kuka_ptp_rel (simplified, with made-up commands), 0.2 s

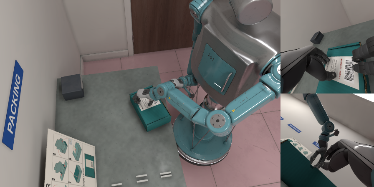R joints -21 15 -39 98 -138 -62 127, 339 -122 99, 97 -8 -24, 25 6 97, 18, tips 15 30 124, 21 64 125, 4 63 125. L joints 69 4 -92 83 41 -51 37, 443 -131 80, 4 -1 -100, -59 81 -3, 42, tips 17 -18 125, 21 -75 125, 4 -76 125. Torso joints 370. Base. Camera 804 453 1211, -28 -47 -84, -85 53 -2

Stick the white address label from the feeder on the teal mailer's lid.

R: PTP_REL {A1 -7.63, A2 4.31, A3 4.86, A4 10.86, A5 4.44, A6 6.27, A7 -2.26}
R: GRIP(27.0)
R: SET_thumb({thumb_x -0.3, thumb_y -1.5, thumb_z 0.1})
R: SET_index({index_x 0.0, index_y 1.2, index_z 0.0})
R: SET_middle({middle_x 0.0, middle_y 1.6, middle_z 0.0})
L: PTP_REL {A1 0.96, A2 1.47, A3 -0.63, A4 7.34, A5 -1.79, A6 -3.63, A7 3.88}
L: GRIP(37.9)
L: SET_thumb({thumb_x -0.9, thumb_y -1.2, thumb_z -0.5})
SET_base({forward 0.5, left 0.0, turn_left 0.02})
